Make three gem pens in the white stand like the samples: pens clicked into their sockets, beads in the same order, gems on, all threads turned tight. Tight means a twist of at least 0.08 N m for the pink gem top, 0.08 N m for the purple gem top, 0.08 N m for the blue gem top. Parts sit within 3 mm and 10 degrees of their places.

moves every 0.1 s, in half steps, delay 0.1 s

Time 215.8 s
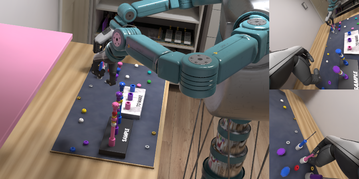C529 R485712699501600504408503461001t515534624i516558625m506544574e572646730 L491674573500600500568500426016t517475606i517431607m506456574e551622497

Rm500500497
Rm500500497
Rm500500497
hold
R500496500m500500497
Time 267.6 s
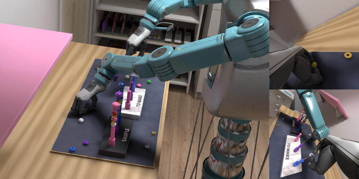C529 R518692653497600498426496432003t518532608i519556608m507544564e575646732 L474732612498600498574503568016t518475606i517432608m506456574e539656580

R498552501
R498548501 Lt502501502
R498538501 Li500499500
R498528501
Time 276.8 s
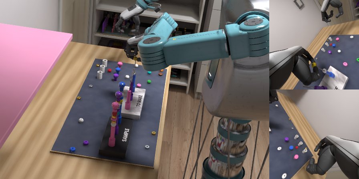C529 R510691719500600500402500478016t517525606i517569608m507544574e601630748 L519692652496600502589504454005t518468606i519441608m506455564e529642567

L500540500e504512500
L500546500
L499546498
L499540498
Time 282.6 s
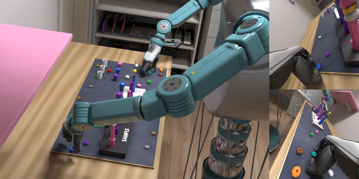C529 R539732705498600497443496418016t517525606i517569608m507544574e605642745 L470726552498600503547504412017t517476606i517431607m506456574e543650516

hold
hold
Rt500504500i500495500
Ri500495500
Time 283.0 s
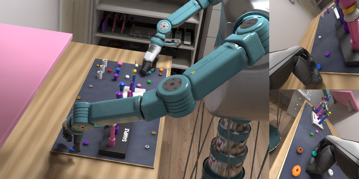C529 R539732706498600497443497418012t518527606i518564608m507544574e605642745 L470726552498600503547504412017t517476606i517431607m506456574e543650516

Ri500495500
Rt500504500i500495500
Ri500495500
Ri500498500
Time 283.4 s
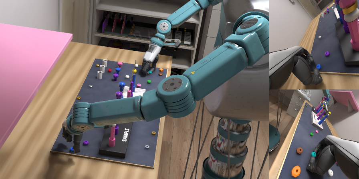C529 R539732705498600497443496418006t517530606i518559608m507544574e605642745 L470726552498600503547504412017t517476606i517431607m506456574e543650516

R503506501500500500500t500501500i500499499
R503506501t501502499i501497498m500500497
hold
Rt501502499i501495498m500500497
Ri500496499m500500497
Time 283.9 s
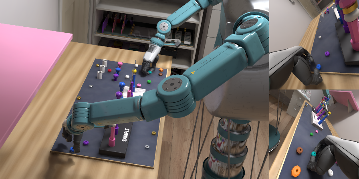C529 R538732705498600497443496418004t518532606i519559607m507544571e605642745 L470726552498600503547504412017t517476606i517431607m506456574e543650516

hold
Rt500502500m500500497
hold
R502504499m500500497
R502498499
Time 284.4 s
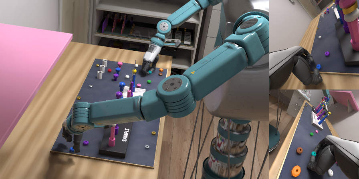C529 R539732705498600497443496418004t518532606i518559608m507544568e605642745 L470726552498600503547504412017t517476606i517431607m506456574e543650516

R501488497
R497468488500502500500i501495498m500501498
R493450477500504500500
R485436454500506500500
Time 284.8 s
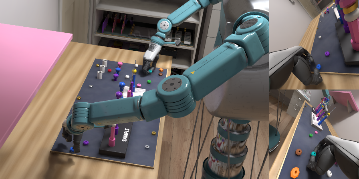C529 R538729704498600497442496418004t518532607i518559608m507544565e605640746 L470726552498600503547504412017t517476606i517431607m506456574e543650516

R479430433500506500500
R475428424500506500500
R476428421500508500500
R476428421498508501500
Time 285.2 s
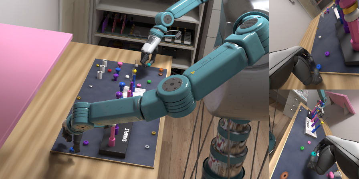C529 R534715692498600498439497421004t518532607i518559608m507545564e603636747 L470726552498600503547504412017t517476606i517431607m506456574e543650516

R474428422497508499500
R474428422499508498500
R474428420500508500500e445510482
R475430419498508501500
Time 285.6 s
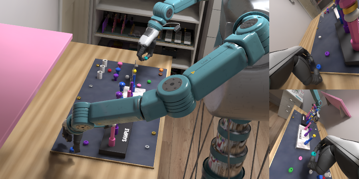C529 R529700676498600497435497424004t518532607i518559608m507545564e596638745 L470726552498600503547504412017t517476606i517431607m506456574e543650516

R475436417498508501500
R472454410500508500500
R470472402500508500500
R468488396500508500500
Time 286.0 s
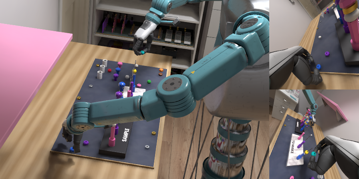C529 R523687658497600497431496428004t518532607i518559608m507545564e581642737 L470726552498600503547504412017t517476606i517431607m506456574e543650517

R470500400500506500500
R475514424500506500500e444522439
R485522452
R493516477
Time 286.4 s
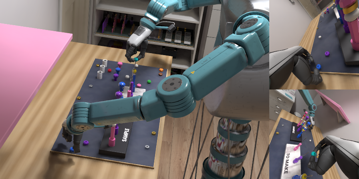C529 R517687638498600498427497432004t518532607i518559608m507545564e565648722 L469726552498600503547504412017t517476606i517431607m506456574e543650516

hold
hold
hold
R501508502 L500516500
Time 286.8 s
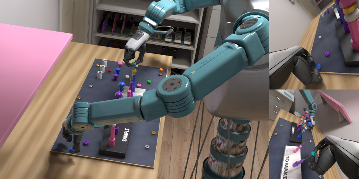C529 R516689635497600498427496432004t518532607i518559608m507545564e563649720 L470726552498600503547504412017t517476606i517431607m506456574e543650516

R501518502 L502530499
R500522500500502500500 L501534502500502500500
R500522500 L500528500
R500532500 L500516500
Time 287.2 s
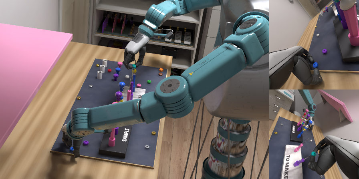C529 R516692635497600498426496433004t518532607i518559608m507545564e564651720 L470731552498600503546504411017t517476606i517431607m506456574e542652520

R500546500
R500554500
R500552500 Lt499500501
R500542500
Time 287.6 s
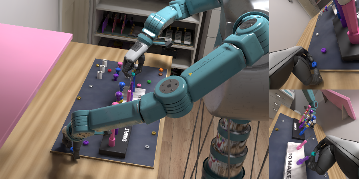C529 R516702635497600498426496433004t518532607i518559608m507545564e566655719 L470732552498600503546504411016t517475606i517431607m506456574e542653521

R500530500
R500516500
hold
hold
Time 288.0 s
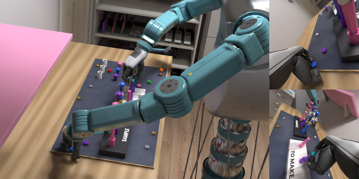C529 R516707635497600498426496433004t518532607i518559608m507545564e568658718 L470732552498600503546504411016t517475606i517431607m506456574e542653521

hold
Rt499501499i500498499 Lt500495500i500505500
Rt500499500i500499500
Ri500501500
Rt500498500i500502500 Li500505500
Rt500497500i500502499
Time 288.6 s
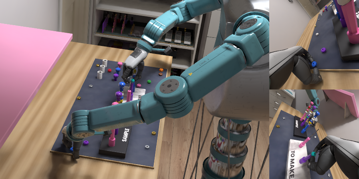C529 R516707635497600498426496433006t518531607i518560609m507545564e568658718 L470732551498600503546504411012t517473606i518435607m506456574e542653521

Rt500497500i500503500 Lt500497500i500505500
Rt499494500i499508499m500499504 Lt501496500i501505500
Rt499496500m500499507 Li501505500
Rm500499507 Li500500501
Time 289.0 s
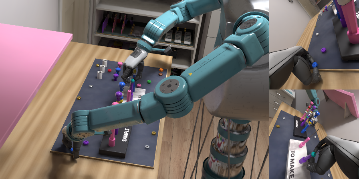C529 R516707635497600498426496433011t518528607i518564608m507545565e568658718 L470732551498600503546504411008t517471606i518440608m506456574e542653521

Ri500501500m499500506 Lt500499499i500501499
Lt500497499i500503498m500500497
hold
Rm500500501 Lt500497499m500500497
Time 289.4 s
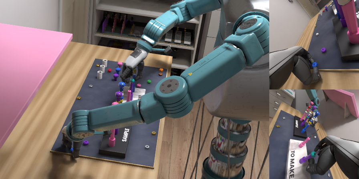C529 R516707635497600498426496433016t517525607i517569608m506544573e568658718 L470732551498600503546504411006t517470606i518441608m506456574e542653521

Li501504499m500500497
hold
Lm500500497
hold
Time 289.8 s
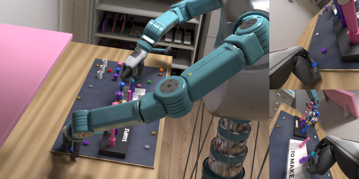C529 R516707635497600498426496433016t517525607i517568608m506544574e568658718 L470732551498600503546504411005t518468606i519441608m506456569e542653521

R498496501 Lm500500497
R498474501 L501496502
R500450500 L501484502e500484485
R501428497500498500500 L500460500m500499498
R500416500500496500500 L501436502500498500500
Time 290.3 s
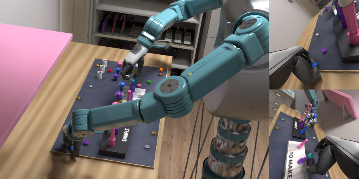C529 R516702635497600498426496433016t517525607i517568608m506544574e567656719 L470731552498600503546504411005t518468606i519440608m506456566e542652520

R500412511500484500500 L502414510
R498422527500472500500 L507402521500498500500
R497450555500464500500 L515412552502498499500e504446464
R494482580499462498500 L525432581502498499500
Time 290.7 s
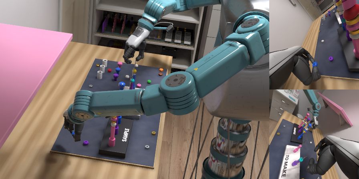C529 R516684638497600497434496425016t517525607i517568608m506544574e564646723 L470714554498600503547503412005t518468606i519440608m506455565e544643510

R495514593499462498500 L530454600
R494536591500462500500 L531468606500498500500
R495558582500462500500 L532476610
R495570578500462500500 L532478610502498499500
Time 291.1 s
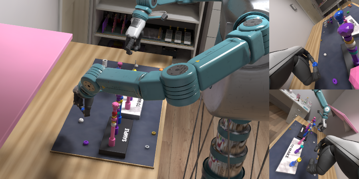C529 R515685656498600496457496410016t517525607i517568608m506544574e573641733 L476703573498600503548504413005t518468606i519440608m506455564e542636509

R496578573500462500500 L532478610502496499500e468486539
R496582573502462499500 L532478610e467486546
R497584571502462499500 L532478608e466492553
R497584571501462502500 L532480608501498497500
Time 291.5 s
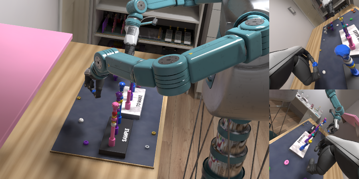C529 R514701672500600496483496402016t517525607i517568608m506544574e576645733 L483698596497600503550504413005t518468606i519440608m506455564e536633516

R496584569501462502500 L536478608
R495580562501464502500 L540476607500498500500
R498570542503472501500 L548476601500496500500
R498554522503482501500 L555478596e480500567
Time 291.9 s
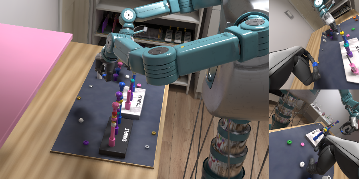C529 R514719686501600495510495401016t517525607i517568608m506544574e573651728 L491694619498600503551504414005t518468606i519440608m506455564e529633530

R499530509 L566478592e484500565
L573478587501498502500e488502565
L579480582
R500500500 L578484578502498499500
